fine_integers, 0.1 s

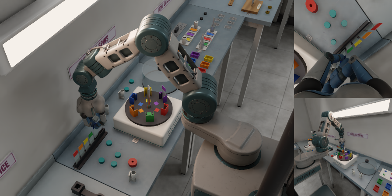R 595 81 100, 0 0 -100, 100 0 0, 0, tips 0 -8 157, -23 0 97, 0 8 157, 15 0 128. Base. Camera 25 736 1055, 33 -64 -69, -89 -45 -1
59490,8062,10032,22240,22145,46,0,0,-767,15741,-2269,0,9657,0,811,15656,1511,0,12812,0,0,0

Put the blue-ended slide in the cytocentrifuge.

58763,7073,14316,22243,22144,35,53,0,-406,15556,-2337,0,9787,0,-59,15167,1809,0,12525,9,0,1
